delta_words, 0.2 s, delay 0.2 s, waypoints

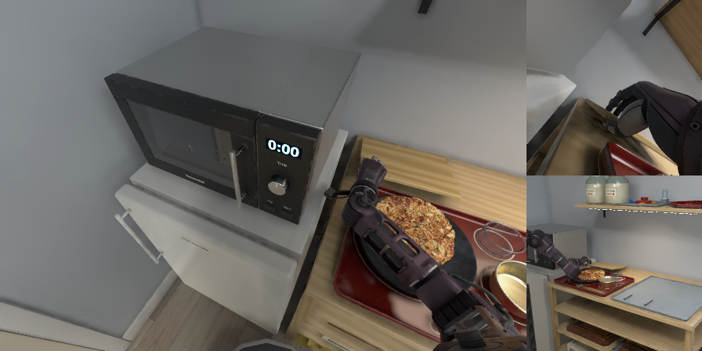R 304 515 479, 34 68 65, 36 -73 58, 13, tips 14 28 103, 22 51 105, 4 55 105, -9 53 102, -24 51 92. Base. Head -10 48. Camera 1382, 0 75 66, 100 0 0

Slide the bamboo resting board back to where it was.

R down 14 away 21 tipnear 4 cw 4 tipleft 3 close 12t504535481i495481491m500488495r500493498l500500500 B500500500
